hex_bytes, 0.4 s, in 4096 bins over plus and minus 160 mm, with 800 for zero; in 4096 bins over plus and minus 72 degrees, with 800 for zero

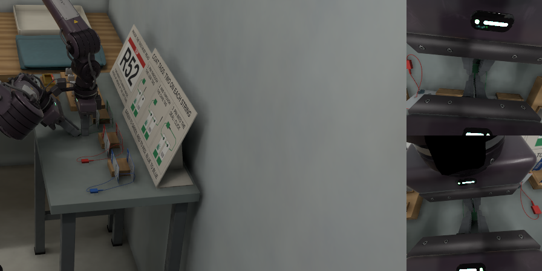R -261 1034 1752, 67 71 21, 30 0 -95, 13. L -231 1037 1762, 2 100 0, -31 0 95, 3. Base. Camera 1050, 6 50 87, 99 -12 0

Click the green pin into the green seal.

7FC7FE7FE800800800FFC76A802803800800800F4E800800800
